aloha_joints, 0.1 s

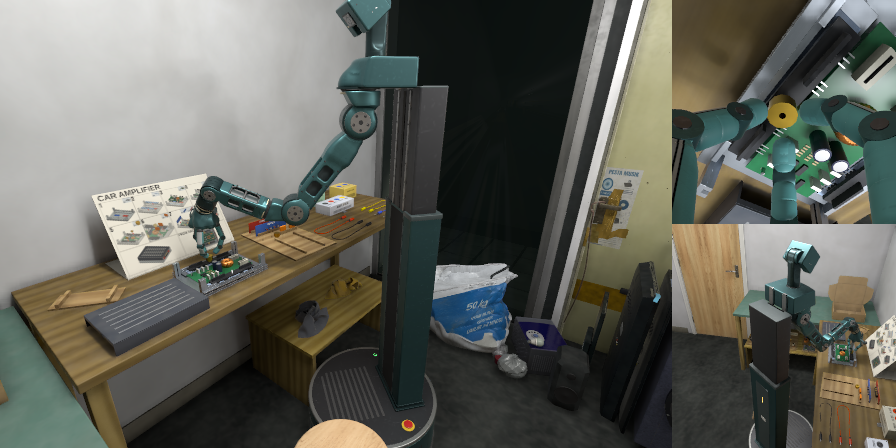R joints 7 30 84 -24 -82 -145, 582 -102 906, 0 0 -100, -70 71 0, 28, tips 0 -23 152, 19 11 152, -19 11 152. Torso joints 702. Base. Camera 389 1072 1422, -20 -91 -35, -98 22 0
[0.115, 0.531, 1.468, -0.415, -1.436, -2.530, 0.19, 0.000, -0.023, 0.152, 0.019, 0.011, 0.152, -0.019, 0.011, 0.152, 0.702, 0.000, 0.000, 0.000]

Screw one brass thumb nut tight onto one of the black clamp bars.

[0.164, 0.489, 1.524, -0.182, -1.338, -2.888, 0.20, 0.000, -0.023, 0.152, 0.020, 0.011, 0.153, -0.020, 0.012, 0.153, 0.702, 0.000, 0.000, 0.000]
